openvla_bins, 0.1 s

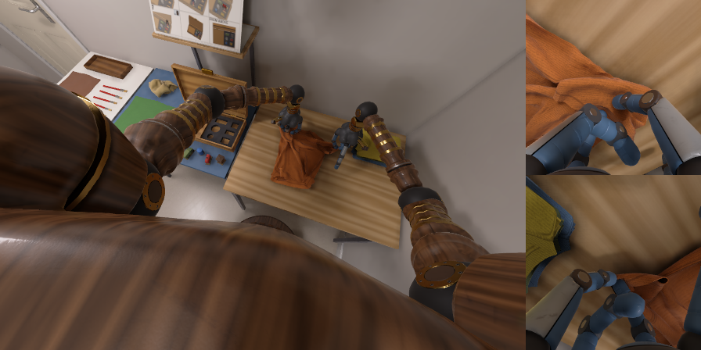R 441 -160 1010, -1 39 92, -95 -29 12, 0, tips 0 -7 177, 140 0 161, 0 12 179, 26 0 113. L 151 -271 1073, 0 36 93, -95 -29 11, 21, tips 0 11 176, -26 0 114, 0 -29 180, -140 0 160. Base. Head 18 69. Camera 931, 0 -36 -93

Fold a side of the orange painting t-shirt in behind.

128 128 128 128 128 128 0 128 128 128 128 128 128 128 128 128 128 128 128 128 128 128 128 128 128 33 128 128 128 128 128 128 128 127 128 128 128 128 128 128 128 128 128
